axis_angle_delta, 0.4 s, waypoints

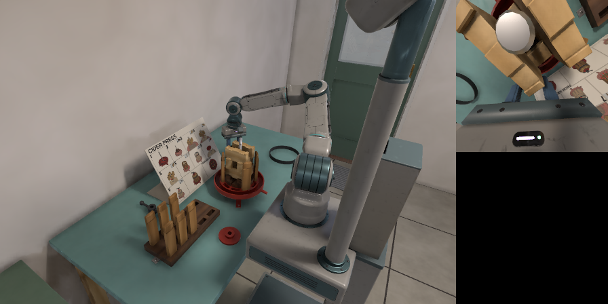R 502 -262 199, 0 0 -100, 59 81 0, 40. Base. Camera -82 738 894, 45 -72 -53, -85 -53 1

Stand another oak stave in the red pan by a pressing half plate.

position: 0.0 0.0 -0.2; rotation: 0.08 0.99 0.11 0.1; gripper: 5.0
base: 0.0 0.0 0.0
